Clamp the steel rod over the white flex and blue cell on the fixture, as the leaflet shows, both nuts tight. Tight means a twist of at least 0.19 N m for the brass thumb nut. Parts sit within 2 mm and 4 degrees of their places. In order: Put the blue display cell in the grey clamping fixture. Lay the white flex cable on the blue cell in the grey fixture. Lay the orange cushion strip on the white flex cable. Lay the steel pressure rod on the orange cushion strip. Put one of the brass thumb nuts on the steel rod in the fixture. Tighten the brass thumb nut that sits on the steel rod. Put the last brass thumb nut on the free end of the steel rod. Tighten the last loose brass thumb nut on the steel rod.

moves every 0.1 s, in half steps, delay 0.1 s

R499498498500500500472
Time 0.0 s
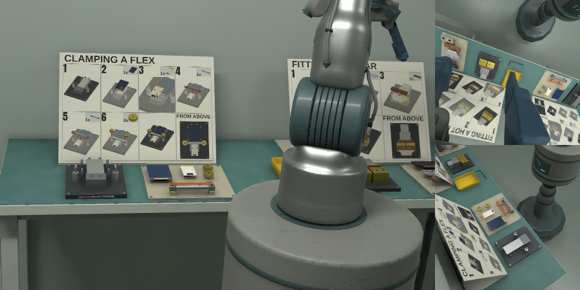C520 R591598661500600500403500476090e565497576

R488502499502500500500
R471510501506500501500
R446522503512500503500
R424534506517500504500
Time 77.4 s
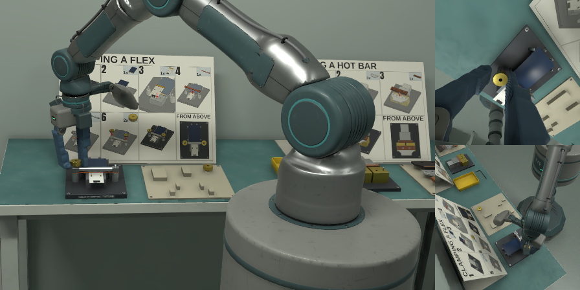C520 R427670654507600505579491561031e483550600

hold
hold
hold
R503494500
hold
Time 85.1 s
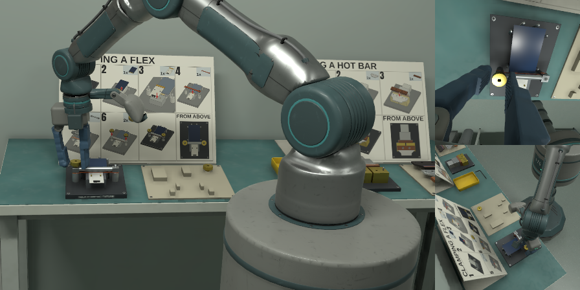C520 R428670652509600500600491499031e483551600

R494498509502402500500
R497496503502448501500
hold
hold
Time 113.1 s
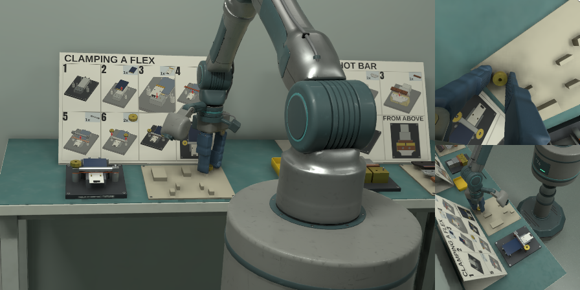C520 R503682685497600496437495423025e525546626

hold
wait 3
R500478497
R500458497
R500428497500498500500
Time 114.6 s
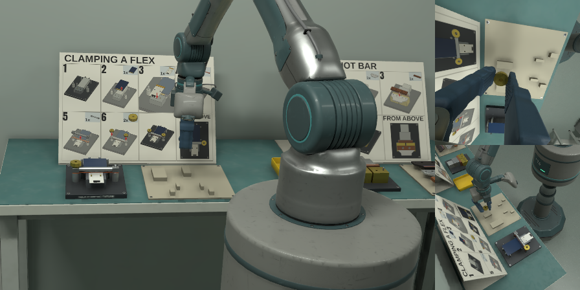C520 R489663678500600496503496400024e518533615

R438498464502400501500
R439496466502400501500
R438496465502400501500
R436498466500400500500
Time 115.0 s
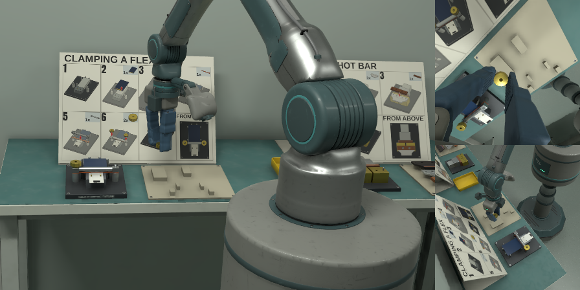C520 R475663670502600497573497432024e510534611

R436498467502400499500
R437498467502400499500
R440500466502402500500
R445506470500412500500
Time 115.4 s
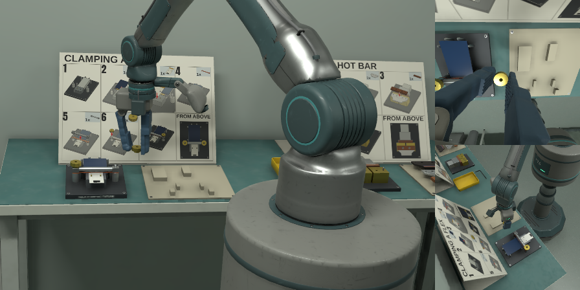C520 R461663664504600500600496497024e502535606

R453510475500426500500
R470516482500450500500
R483516488502472501500
R497510494502488501500
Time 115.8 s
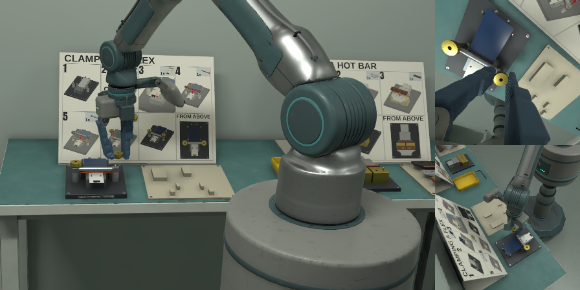C520 R451666659505600502588495548024e496537603

hold
hold
hold
hold
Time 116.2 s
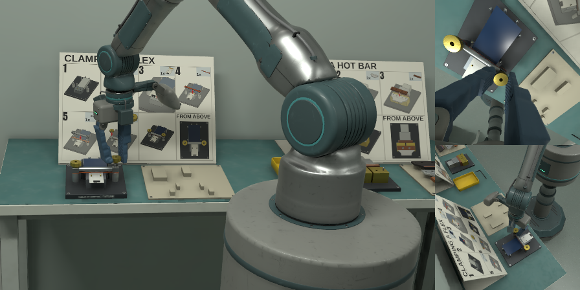C520 R451667658504600503585495552024e495538603

hold
hold
R503496499500498500500
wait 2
R503498499
hold
R503500499
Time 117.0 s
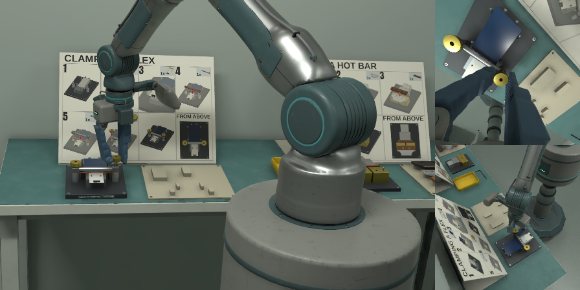C520 R451667658504600503585495553024e495538603

R501502498499502502500
R501504498
R503504499
R503506499
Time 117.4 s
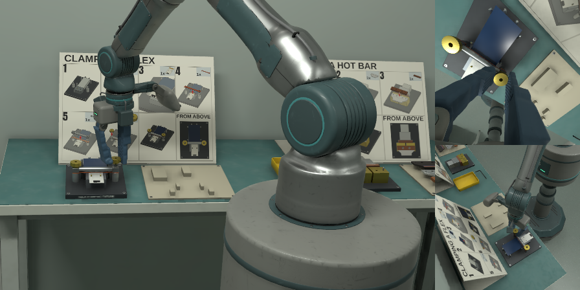C520 R450669658504600502585495552024e495539604

R504504498
R501502498
R503500499
hold
hold
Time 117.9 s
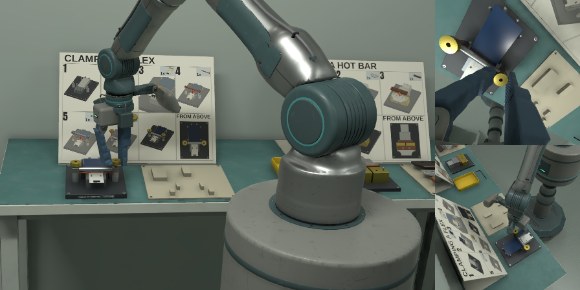C520 R450670658504600502585495552024e495539604

R504500493500550500500
R506500490500598500500
R504500487500624500500
R503500486498626500500
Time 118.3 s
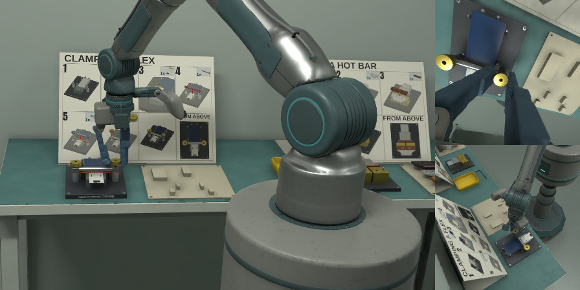C520 R451670657504600502597495523024e495539604

R500500486498628500500
R498500488498628500500
R495500489498626501500
R493500490498626501500
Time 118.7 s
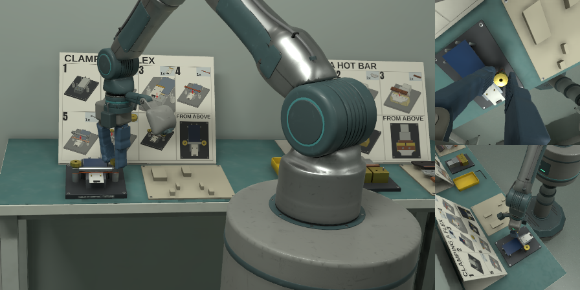C520 R450670654504600497572495431024e495539604

R490498494499626502500
R490498497499628502500
R490498499499628502500
R490498502500626502500
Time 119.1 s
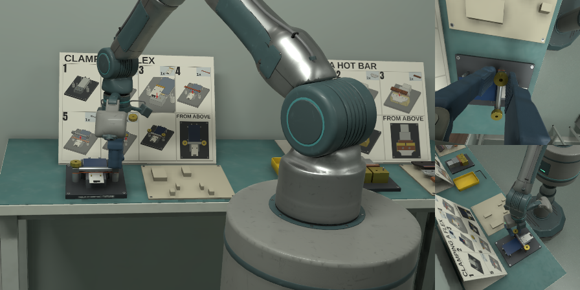C520 R448670653500600495492495400024e495539604

R491498506498626502500
R492498508499626503500
R495498511501628502500
R498498511502628501500
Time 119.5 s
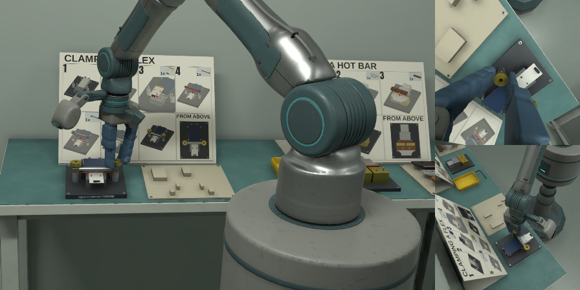C520 R445670655497600497418495443024e495540604

R500498512502626501500
R503498511502626501500
R505498512502626502500
R508498511502626502500
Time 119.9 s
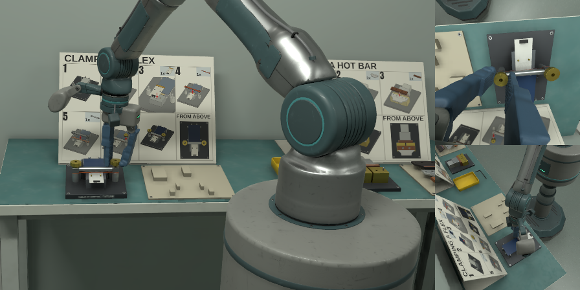C520 R445670657496600501404496528024e495540604

R512498508500626500500
R513498508500626500500
R514498505501624499500
R515498502501624498500
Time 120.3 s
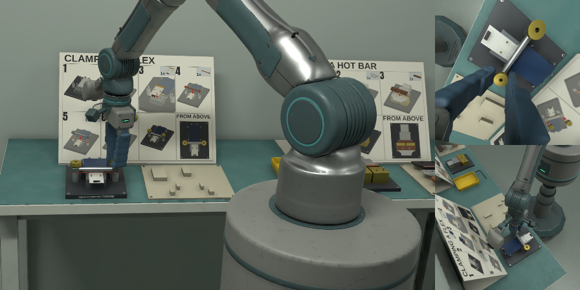C520 R446670659498600504462495592024e495539604

R517498499501626498500
R514498497500618500500
R510498497500576500500
R506498498
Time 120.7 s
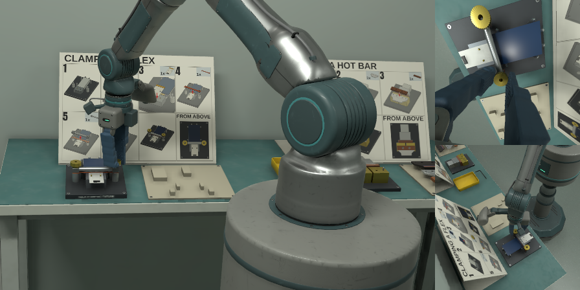C520 R449670659501600504543495590024e495539604

R504498498499504498500
hold
R502498499
hold
R503498501504500498515
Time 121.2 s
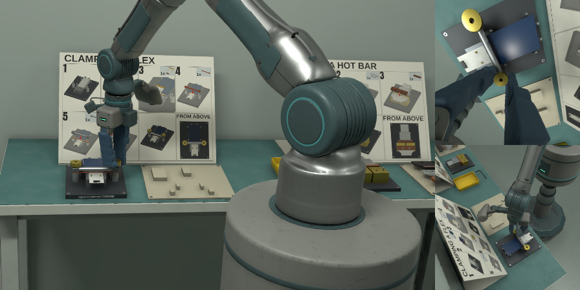C520 R449670659503600504547495588024e495540604

R503496501508500498507
R502496504508474498500
R496496505504428500500
R489496505502390499500
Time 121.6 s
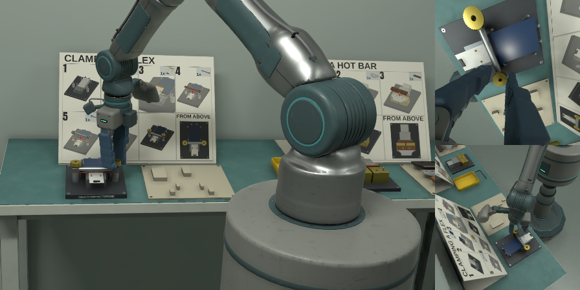C520 R449670660503600508536492593031e494539603

R485496500500376500500
R486498495500374500500
R487498492500374502500
R489496489499374502500
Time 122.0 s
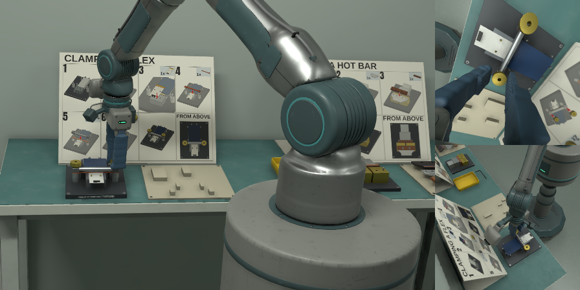C520 R446670660498600508463492593031e495539604

R491496484501374503500
R494496481500374503500
R498498480500374500500
R503498482500374500500
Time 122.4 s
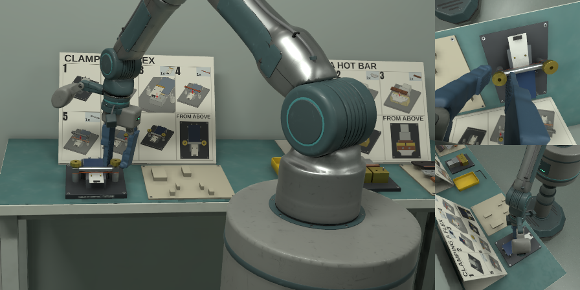C520 R444670657492600502402491519031e496538604

R505498482498374500500
R511496483498376500500
R512496485500376500500
R515498488499374502500
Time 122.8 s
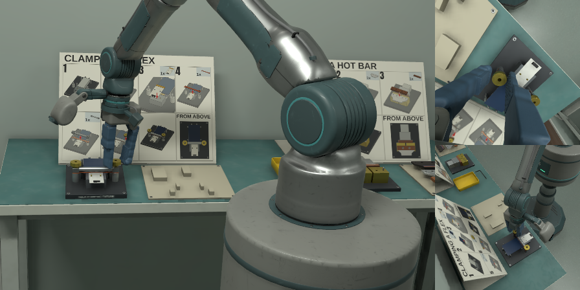C520 R445670654494600495423492436031e496539605

R517498489499374499500
R520498495499374498500
R520496498500374500500
R520496502500376500500
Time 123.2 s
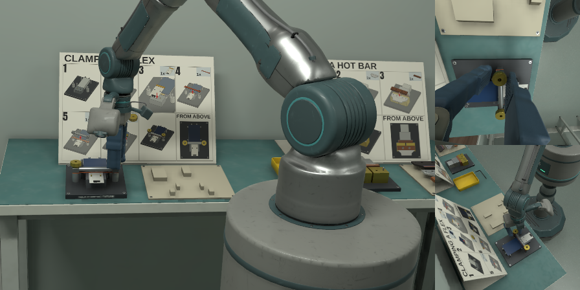C520 R448670653500600491501491400031e495540605

R520496505500376500500
R516498508501376498500
R514498511501374498500
R510498513501374499500
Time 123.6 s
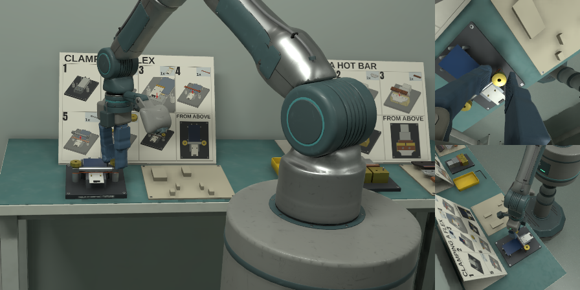C520 R451670654506600494578491438031e495541605

R507496515502374499500
R503496514502376499500
R498496514502376500500
R495498510502402500500
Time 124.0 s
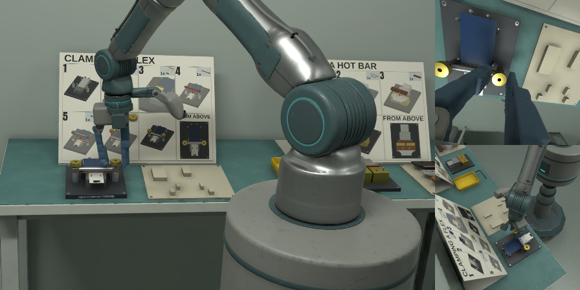C520 R452670657509600501597491521031e494540604

R496496505502448501500
R500496500
hold
hold
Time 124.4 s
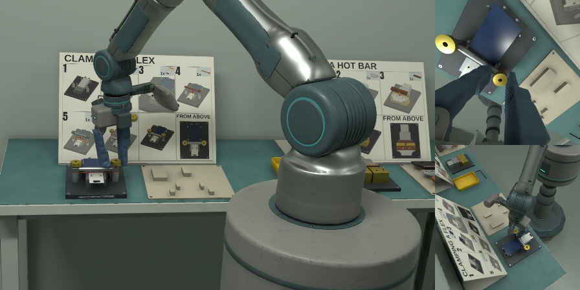C520 R451670658508600505585491553031e494540604

R503498499500500500485
hold
hold
hold
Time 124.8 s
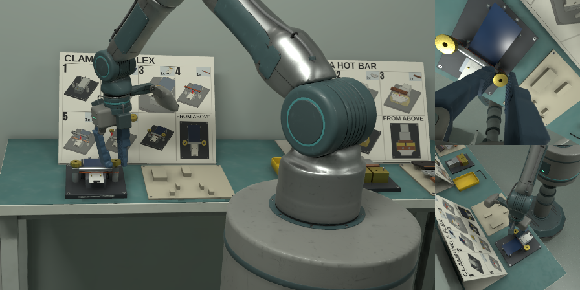C520 R451670658508600504585491553025e494540604

hold
hold
R505496496500528500500
R506496490500574500500
R506496485500612500500
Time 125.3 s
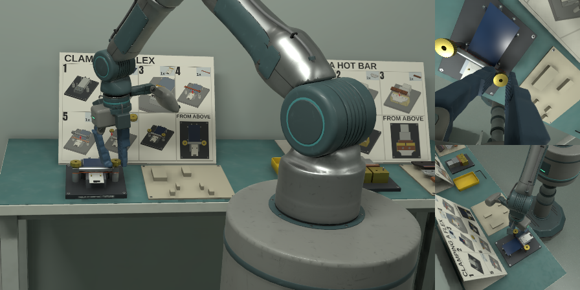C520 R451670658508600504588491548024e494540604

R503496484500624500500
R500496484500624500500
R496496484498624502500
R494496487499626503500
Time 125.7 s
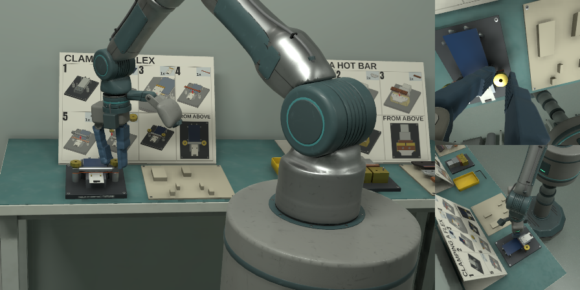C520 R451670655508600497590491458024e494541604

R491496489498626501500
R489496491499626501500
R489496495499624502500
R488496498499624502500
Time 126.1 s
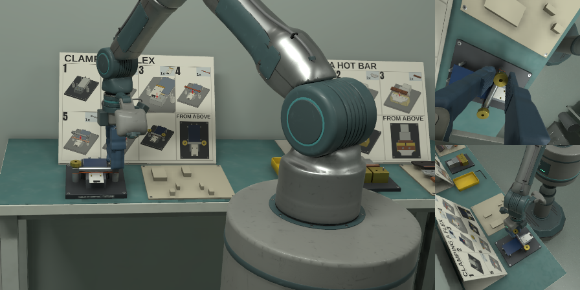C520 R449670653502600492524492403024e495541605

R488496500498626502500
R488496505498626502500
R490496507501626502500
R492496509501624502500
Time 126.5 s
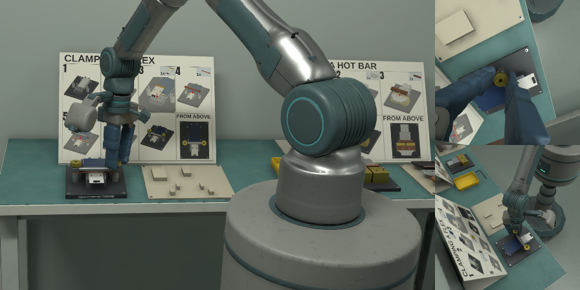C520 R446670654495600493440491420024e495540605

R494496511501624501500
R498496513501624503500
R501496513501626503500
R504496513500626500500
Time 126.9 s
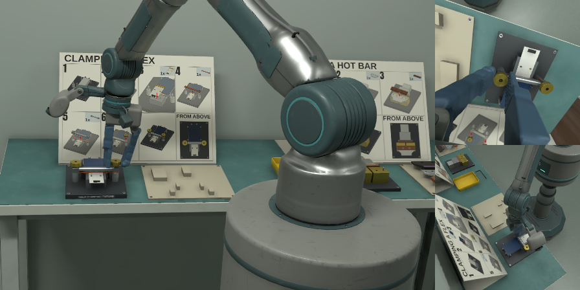C520 R444670656492600498402492484024e496539605

R507496514500626500500
R510496512502626499500
R512496509503624501500
R515496508503624500500
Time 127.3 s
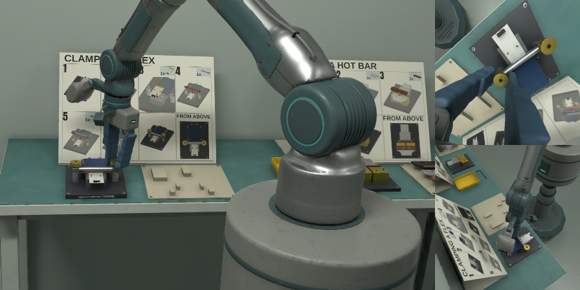C520 R445670659494600505426492567024e495539604

R516496505500626500500
R517496501500626500500
R517496497500626500500
R514496495500598498500
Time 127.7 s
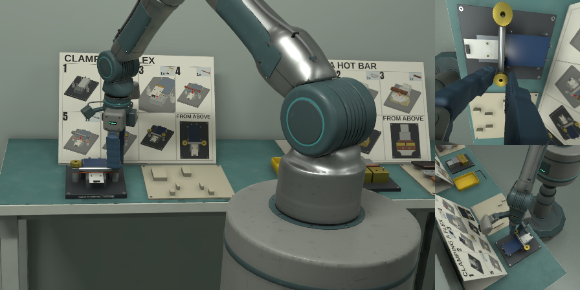C520 R448670660500600508505492600024e495539603

R510496497499552498500
hold
hold
hold
